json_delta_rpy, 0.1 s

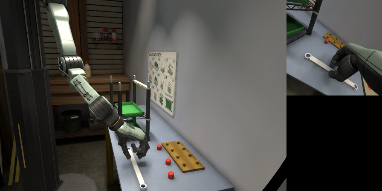R 561 -312 46, 3 1 -100, 93 36 3, 27, tips 19 33 148, 31 79 150, 8 79 149, -13 49 80. Base. Camera 666 -1016 476, -10 97 -23, 99 10 2

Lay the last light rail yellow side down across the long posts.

{"arm": {"position": {"x": 0.2, "y": 0.0, "z": -6.7}}}
